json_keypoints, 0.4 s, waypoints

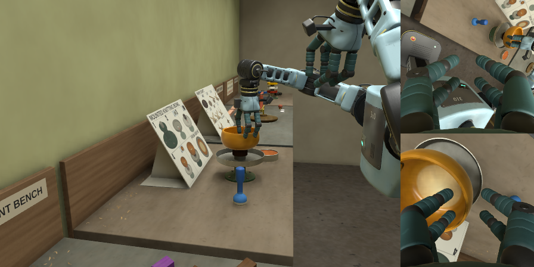R 458 -275 195, 4 -7 -100, -48 87 -9, 37, tips 19 -26 131, 19 27 131, -19 27 131, -19 -26 132. L 264 147 423, 27 -46 -85, 42 -74 53, 22, tips 18 19 131, 19 -19 132, -19 -19 131, -19 19 131. Camera 353 933 482, 22 -95 -23, -98 -22 -2
{"right": {"points": [453.0, -266.1, 314.8, 471.7, -299.9, 197.7, 444.5, -250.3, 192.8], "thumb": [18.7, -26.3, 130.8], "index": [18.6, 26.6, 130.9], "middle": [-18.6, 26.7, 130.9], "ring": [-18.6, -26.2, 131.6]}, "left": {"points": [231.1, 201.7, 524.8, 272.2, 131.6, 434.1, 254.9, 162.2, 412.1], "thumb": [18.3, 19.1, 131.1], "index": [18.6, -18.7, 131.5], "middle": [-18.6, -18.9, 130.6], "ring": [-18.6, 18.8, 131.2]}}

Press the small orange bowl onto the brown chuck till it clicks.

{"right": {"points": [452.5, -265.8, 292.6, 471.0, -299.4, 175.4, 444.0, -250.2, 170.6], "thumb": [18.8, -26.4, 130.7], "index": [18.6, 27.1, 130.6], "middle": [-18.6, 26.8, 130.8], "ring": [-18.6, -26.5, 131.2]}, "left": {"points": [231.3, 201.0, 524.7, 272.5, 130.9, 434.0, 255.1, 161.6, 411.9], "thumb": [18.3, 19.6, 131.4], "index": [18.6, -18.6, 131.6], "middle": [-18.6, -19.2, 130.7], "ring": [-18.6, 19.5, 131.3]}}
